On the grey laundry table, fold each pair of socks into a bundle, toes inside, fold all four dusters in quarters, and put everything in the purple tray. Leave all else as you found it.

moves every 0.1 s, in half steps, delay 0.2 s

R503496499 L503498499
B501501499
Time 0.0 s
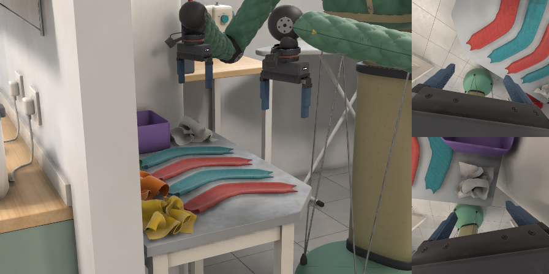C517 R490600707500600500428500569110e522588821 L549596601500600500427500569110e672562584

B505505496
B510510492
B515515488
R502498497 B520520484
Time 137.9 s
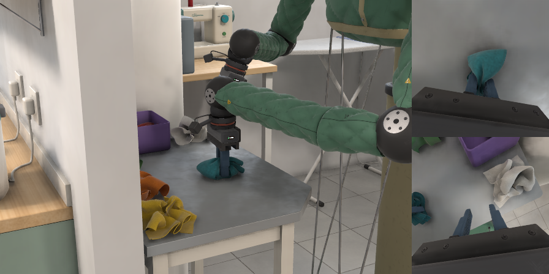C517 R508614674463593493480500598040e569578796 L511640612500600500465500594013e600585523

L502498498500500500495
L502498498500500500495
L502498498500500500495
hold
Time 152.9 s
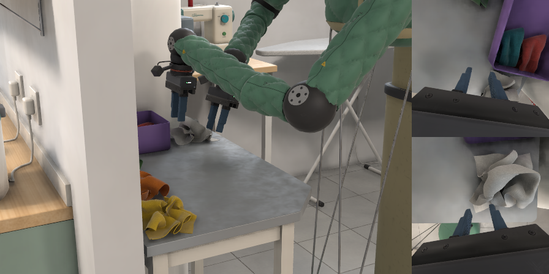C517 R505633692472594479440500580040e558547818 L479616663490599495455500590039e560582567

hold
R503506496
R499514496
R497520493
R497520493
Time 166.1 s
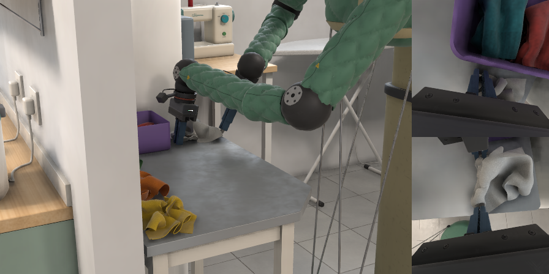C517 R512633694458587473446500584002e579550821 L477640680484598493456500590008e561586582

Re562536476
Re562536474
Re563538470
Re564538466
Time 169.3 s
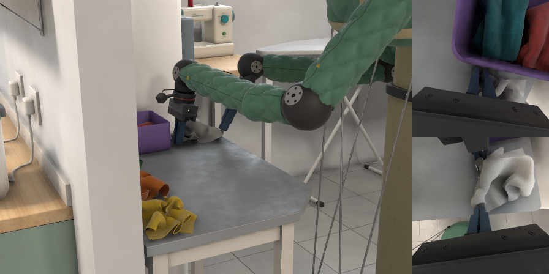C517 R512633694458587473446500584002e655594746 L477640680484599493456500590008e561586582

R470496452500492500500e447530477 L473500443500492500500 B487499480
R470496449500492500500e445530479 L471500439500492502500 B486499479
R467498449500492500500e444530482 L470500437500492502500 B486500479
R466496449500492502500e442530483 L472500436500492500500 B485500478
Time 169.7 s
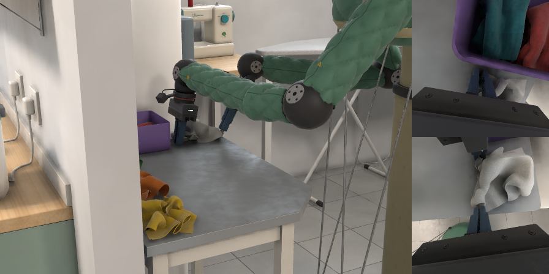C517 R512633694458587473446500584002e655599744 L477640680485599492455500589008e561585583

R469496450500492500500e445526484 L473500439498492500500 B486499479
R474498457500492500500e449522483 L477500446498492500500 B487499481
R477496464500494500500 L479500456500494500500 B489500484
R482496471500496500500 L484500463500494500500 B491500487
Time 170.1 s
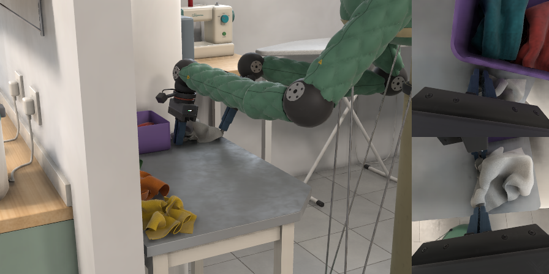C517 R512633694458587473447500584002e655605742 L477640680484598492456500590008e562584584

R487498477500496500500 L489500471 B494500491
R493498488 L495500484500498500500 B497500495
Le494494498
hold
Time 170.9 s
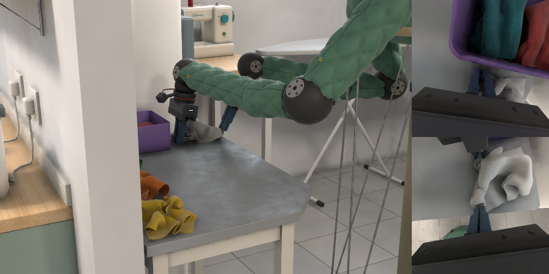C517 R512633695458587473446500584002e655608741 L477640680484598492456500590008e562582584

hold
R504490492500502500500 L506486488
R509482482502504498500 L509476478
R511478474502504498500 L511466470
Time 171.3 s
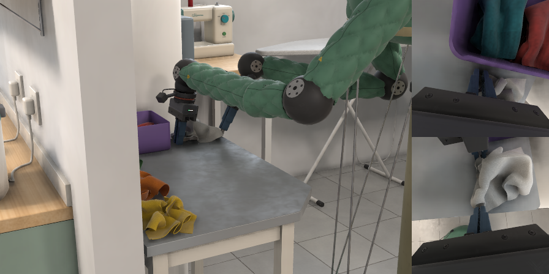C517 R512633694458587473447500584002e655608741 L477640680484598492456500590008e562582584

R513476472502504498500 L513462466
R513472470 L515458465
R513470470500502498500 L515458463
R513470468500504498500 L515456463e499490462
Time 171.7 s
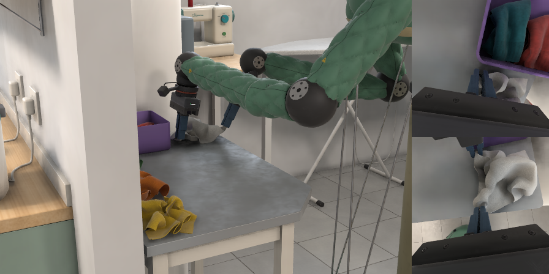C517 R514629689458587476449500586002e656608736 L479633673484598492456500590008e563582577

R513468464502504498500 L513456458e499488458
R511466460502504498500 L512456456500500502500e503488458
R512462456 L510454448498500504500
R512456448500502498500 L508450444498500504500
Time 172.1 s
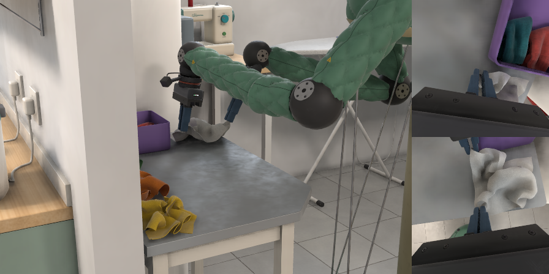C517 R516622682459588477451499587002e655609730 L482624665484598492456500590008e564581569

R512454444 L506448440498500504500
R508450440e455514484 L504446436496500506500
R508446434500502500500e442516492 L500444430496500506500
R508446434500502498500e449514466 L498444430498500504500
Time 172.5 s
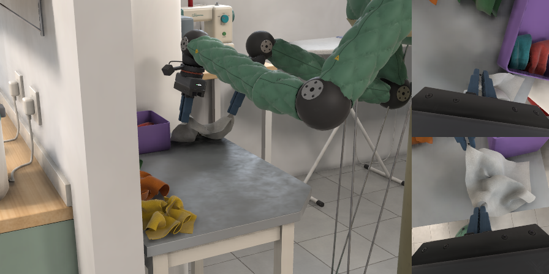C517 R518613671460589478452500588002e653610722 L483614653480598491456499590008e566578558

R508448436500502498500e445512464 L498446432498498504500
R505464458e455508484 L502464456
L502488488
R502498502 L502496502498500500500
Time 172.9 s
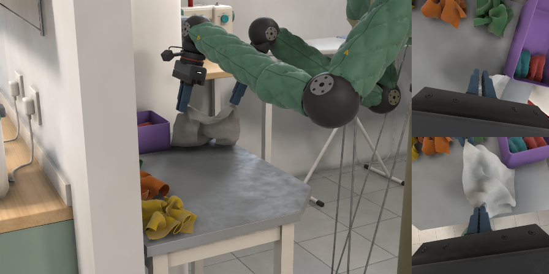C517 R519603657460589479453500588002e643613718 L483603639477597489455499589008e568573546

hold
hold
hold
hold
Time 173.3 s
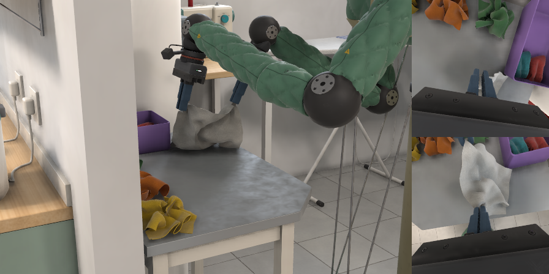C517 R519602657460589479453500588002e641613718 L483602638477597489455500590008e568572544

L502498502
hold
R502498502 L502498502
hold
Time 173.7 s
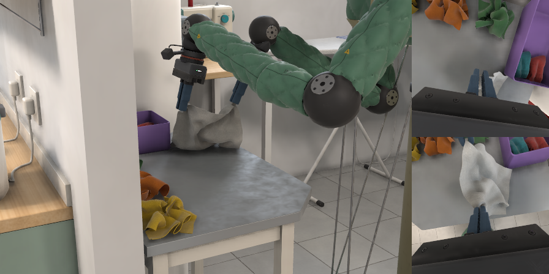C517 R519602657460589479453500588002e641613718 L483602638477597489455500590008e568573545

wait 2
R503476472 L499476472500500502500
R504454446500502500500 L498454444498500504500e506474452
R506448434502502498500e438508454 L496446430498500506500e506468444
R506450436502502498500e437506458 L496450434498500506500
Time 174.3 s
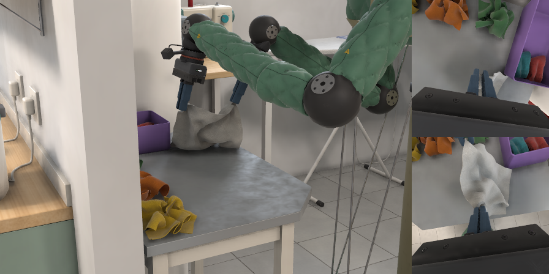C517 R519602657460589479453500588002e640613716 L483602638477597489456500590008e568572543

R504456448e452502450 L498458446498500506500
R504460456500502498500e464500445 L498462456496500506500
R505468466e465500457 L497466464496500506500
R503474474e459502481 L499472474
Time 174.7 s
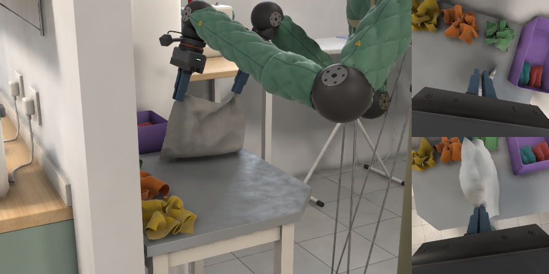C517 R520591642460590480454499589002e630614706 L481591622472595487456499590008e570566532

R502486488e468502499 L500486486498500502500
Re480502499
R502498502
hold
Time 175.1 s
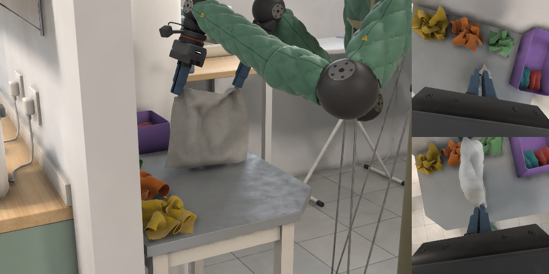C517 R521586636461590481455499589002e624614702 L481586616469594485456500590008e571563527

R502498502500502500500
hold
L502496504
hold
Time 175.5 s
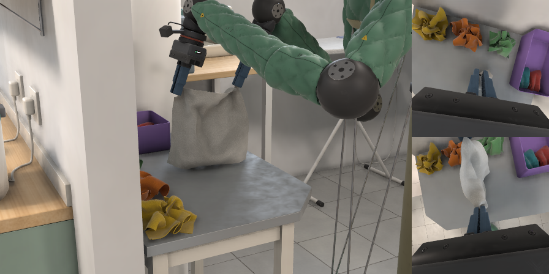C517 R520586635461590481455500590002e624615702 L481586616469594485456500590008e571563527

hold
hold
hold
hold
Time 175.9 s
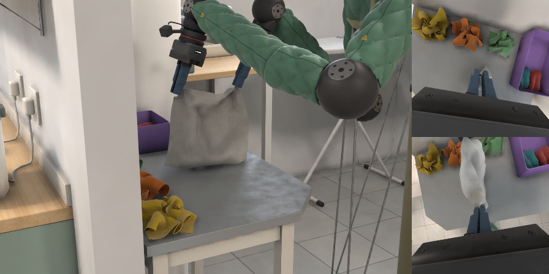C517 R521586635461590481456500590002e624615702 L481586616469594485456500590008e571563527

hold
hold
hold
hold
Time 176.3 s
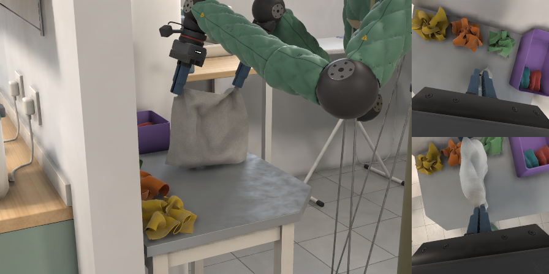C517 R521586635461590481456500590002e624615702 L481586616469594485456500590008e571563527

hold
R504504496 L500504494502500498500
R506512488500500498500 L498512486502500496500
R509518482502500496500 L499518478502500494500
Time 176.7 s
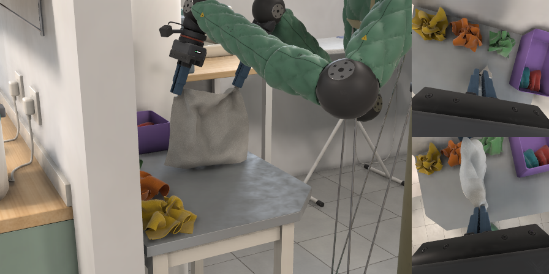C517 R521586635461590481456500590002e624615702 L481586616469594485456500590008e571563527

R511520480502500496500 L499520474502500494500
R513522478500500496500 L501522472502500494500
R513528476500500496500e490502508 L505526472502500494500
R515532474502500496500e488502512 L511530472504500494500
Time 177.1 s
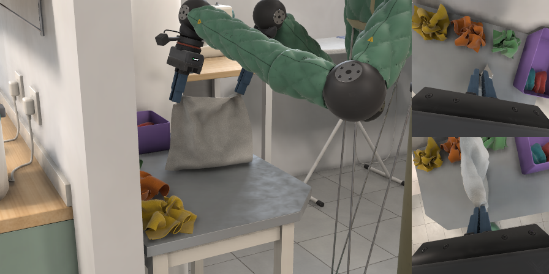C517 R522590631463591482456500590002e625614701 L480591611474596487456500590008e574563525

R517536471 L517534471504500494500
R521540465500500496500 L521542463502500494500
R523546459e510498492 L523548459502500494500
R526550455502500496500e496502504 L526550455502500494500
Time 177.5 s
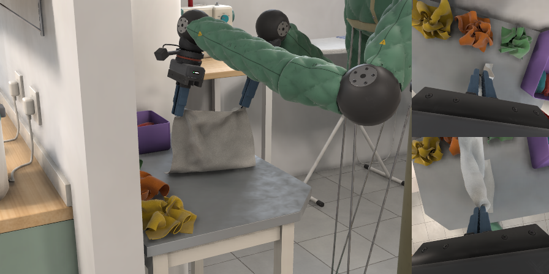C517 R525597626465592483456500590002e626614702 L482597605478597490456499590008e580564521

R526552457e496500500 L524550455502500494500
R524552455500500496500e504498488 L524550455502500494500
R526548453500500496500e494500494 L526548455502500494500
R526544455e490500496 L526544453
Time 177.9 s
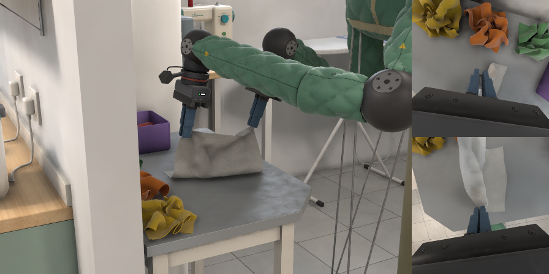C517 R530610614468594485456499590002e628614702 L488610593483598492456500590008e589566515

R526544455e494500492 L526544453
R528544449e488500494 L528546449
R530542447e484500491 L528542449
R528540451e478500491 L528540449
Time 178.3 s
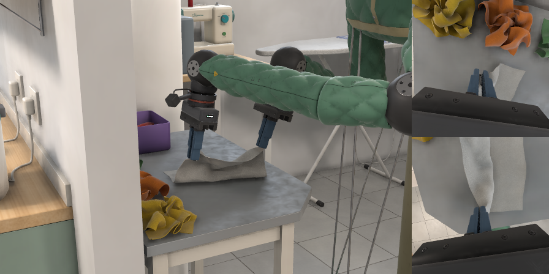C517 R536620604469594485456500590002e629614702 L493620583485599492456500590008e599566510

R526538453e480500487 L526538451
R524532457e476500489 L524532457
R521526461e480500485 L521526463
R519522467e489498482 L519520467
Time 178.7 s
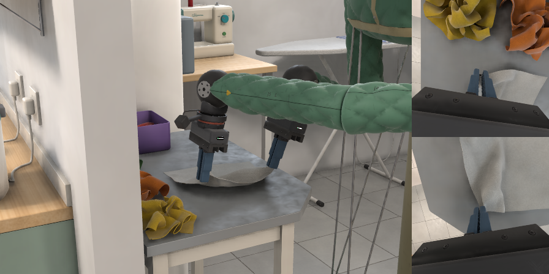C517 R541629592469594485456499590002e626614701 L499629571485599492456500590008e608565504

R519518469e480500485 L519518469
R515512474e478500487 L515512474
R511508482e486498486 L511508482
R506502490 L506502490
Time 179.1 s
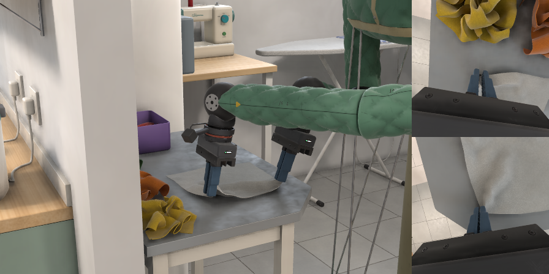C517 R545634585469594485455499590002e623614700 L503634564484598492456500590008e615563500

hold
hold
R502498504
hold
hold
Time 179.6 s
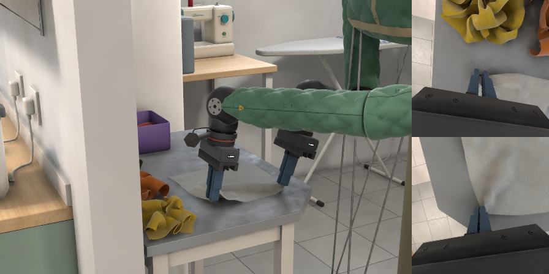C517 R546635583469594485455500590002e622614699 L504635562484598492456500590008e617563499

hold
R500496504
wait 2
R502498502
hold
R504488504498500498500 L500488504498500500500
R506470508494500496500 L498470506494498498500
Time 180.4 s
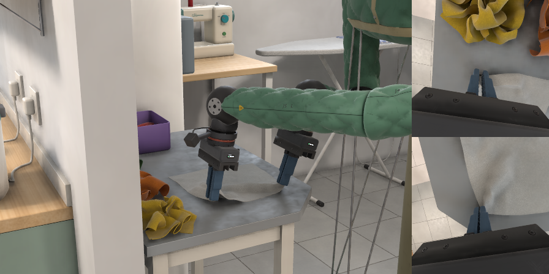C517 R546635583469594485455500590002e622614699 L503635562484598492456500590008e617563499

R503460516492500494500 L496458512492498496500
R501458522490500494500 L493456520490500494500
R499460528490500494500 L491460526490500494500e458496513
R497460534490500494500 L487460532490498494500e451498516
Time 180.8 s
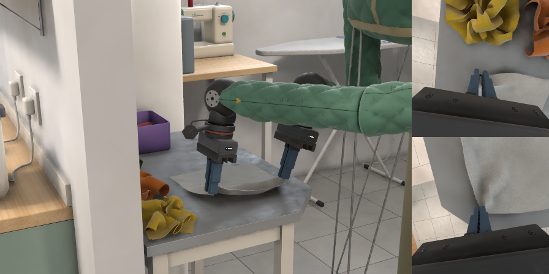C517 R547631584472594482455504589002e624614699 L503631563486598489455503589008e614562500

R493464540492500494500 L485464537490498494500e449502522
R492470544492498494500 L483468541490500494500
R488474548490498494500 L480474547490500494500
R486478552490500494500 L478478551490498494500
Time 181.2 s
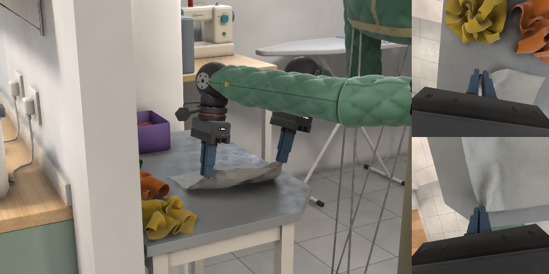C517 R546623591476594475455512589002e625615703 L500623569491598482455512588008e605562503

R486482554490500494500 L478482555490498494500
R486488556492500494500 L476486555490500496500
R484494557492498494500 L474492555490500496500
R480500555490498494500 L474498557490498494500
